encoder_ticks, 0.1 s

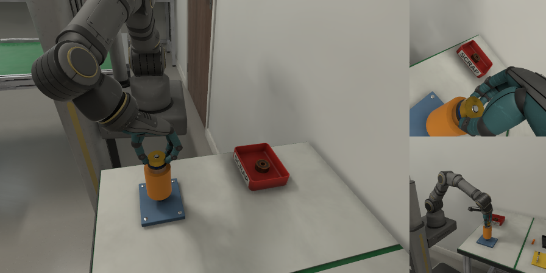R joints 89 30 -13 77 40 91 -119, 89 -427 135, 0 0 -100, 98 20 0, 27, tips 13 19 104, 18 59 105, 3 59 105. Torso joints 450. Camera 116 -794 467, 14 78 -61, 99 -14 4
3064,2388,1896,2925,2502,3081,695,27,13,19,104,18,59,105,3,59,105,450

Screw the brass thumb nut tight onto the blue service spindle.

3009,2223,1842,3159,2563,2795,966,12,14,36,100,17,48,103,4,54,104,450
